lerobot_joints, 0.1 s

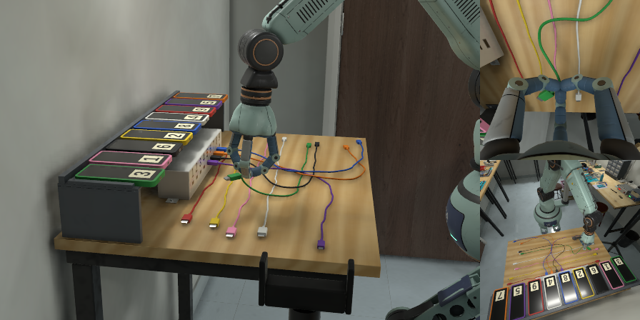R joints -21 25 97 -5 44 -121, 478 187 75, 7 3 -100, -82 57 -4, 1, tips 0 -8 133, 8 4 133, -7 5 133. Torso joints 198. Base. Camera 321 1302 474, 15 -94 -31, -99 -16 1
{"j1.pos": -20.7, "j2.pos": 25.2, "j3.pos": 96.6, "j4.pos": -5.0, "j5.pos": 44.3, "j6.pos": -121.4, "grip.pos": 0, "thumb_x.pos": 0.0, "thumb_y.pos": -7.6, "thumb_z.pos": 133.0, "index_x.pos": 7.7, "index_y.pos": 4.3, "index_z.pos": 132.7, "middle_x.pos": -6.6, "middle_y.pos": 5.1, "middle_z.pos": 133.5, "t1.pos": 197.7, "forward.pos": 0.0, "left.pos": 0.0, "turn_left.pos": 0.0}

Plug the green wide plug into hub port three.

{"j1.pos": -15.9, "j2.pos": 24.5, "j3.pos": 98.5, "j4.pos": -5.0, "j5.pos": 42.0, "j6.pos": -117.4, "grip.pos": 0, "thumb_x.pos": 0.0, "thumb_y.pos": 0.8, "thumb_z.pos": 127.4, "index_x.pos": -2.5, "index_y.pos": -1.6, "index_z.pos": 124.3, "middle_x.pos": 4.5, "middle_y.pos": -3.0, "middle_z.pos": 124.0, "t1.pos": 197.7, "forward.pos": 0.3, "left.pos": 0.0, "turn_left.pos": 0.0}
